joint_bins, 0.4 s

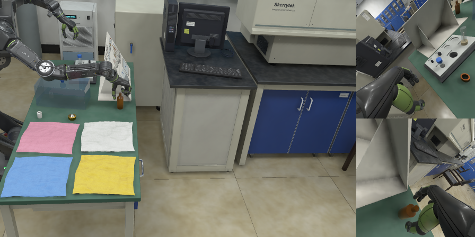R joints 57 45 -26 47 69 -70 -39, 611 -475 883, -1 0 -100, 93 37 -1, 62, tips 15 8 124, 24 85 126, 6 85 125, -10 40 66, -22 39 60. L joints 85 72 -85 130 66 -60 39, 421 219 965, 1 0 -100, -91 42 -1, 46, tips 15 -16 125, 24 -77 126, 6 -77 125, -10 -40 66, -21 -39 60. Torso joints 403. Base. Camera 217 -2219 1918, 33 77 -55, 94 -34 9

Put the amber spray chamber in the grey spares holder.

122 123 129 117 129 138 118 163 128 128 128 128 128 128 128 128 128 128 128 128 128 128 128 128 128 128 128 128 128 128 122 128 128 128 128 128 128 128 128 128 128 128 128 128 128 128 128 128 128 128
